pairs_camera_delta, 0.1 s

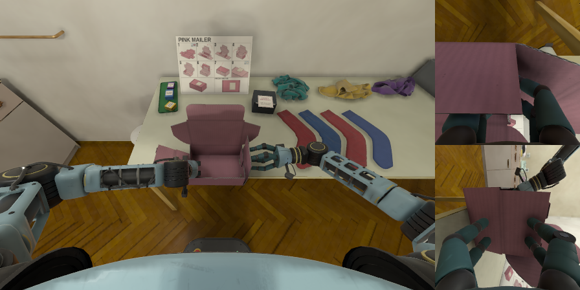R 137 54 596, -98 10 17, -20 -57 -80, 60, tips 19 -38 131, 19 39 131, -19 38 131, -19 -37 131. L -110 93 644, 1 7 100, -100 -1 1, 0, tips 18 7 130, 19 -7 130, -19 -6 130, -19 8 130. Base. Head 0 54. Camera 1390, 0 -58 -81

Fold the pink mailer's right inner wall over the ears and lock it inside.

R: position x=-24 y=-1 z=+0 rotation rx=+0.0 ry=+4.0 rz=-3.5 grip=-1 thumb thumb_x=+0 thumb_y=+0 thumb_z=+0 index index_x=+0 index_y=-1 index_z=+1 middle middle_x=+0 middle_y=+0 middle_z=+0 ring ring_x=+0 ring_y=+0 ring_z=+0 | L: position x=+0 y=+0 z=+2 thumb thumb_x=+1 thumb_y=-8 thumb_z=-3 index index_x=+0 index_y=+14 index_z=-7 middle middle_x=+0 middle_y=+15 middle_z=-7 ring ring_x=+0 ring_y=-15 ring_z=-7
